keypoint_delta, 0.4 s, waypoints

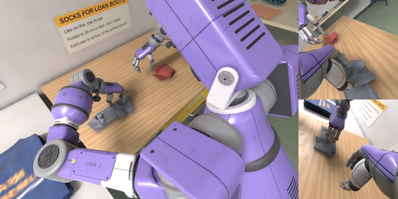R -41 530 674, 0 100 0, -97 0 -23, 42, tips 15 18 124, 21 75 125, 4 75 125, -12 76 122. L -168 592 501, -1 100 -1, -77 -2 -64, 41, tips 15 -19 125, 21 -75 125, 4 -75 125, -13 -76 121. Base. Camera 1477, -2 75 66, 100 3 0

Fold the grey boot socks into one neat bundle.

R500500500504501501495501499t500500500i500500500m500500500r500500500 L493531486498501500510500500t500500500i500500500m500500500r500500500 B501500500
